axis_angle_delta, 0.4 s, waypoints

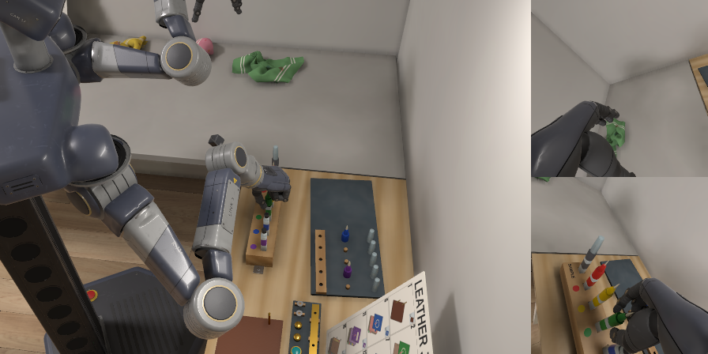R 436 -163 113, 0 0 -100, 99 16 0, 10, tips 11 30 125, 20 65 126, 7 45 70, -10 41 62, -22 41 56. L 478 262 381, 0 0 -100, -100 0 0, 96, tips 15 12 123, 21 -106 124, 4 -106 125, -13 -107 122, -28 -104 102. Base. Camera 97 -908 1041, 28 63 -72, 91 -40 0

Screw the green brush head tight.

right position: 0.0 0.0 0.0; gripper: 0.0; thumb: -0.2 1.5 -0.1; index: 0.3 -1.4 -0.3; middle: 0.0 0.0 -0.1; ring: 0.0 0.0 0.0; little: 0.0 0.0 0.0
left position: 0.0 0.0 0.0; rotation: 0.41 0.91 -0.02 0.1
base: 0.0 0.0 0.0
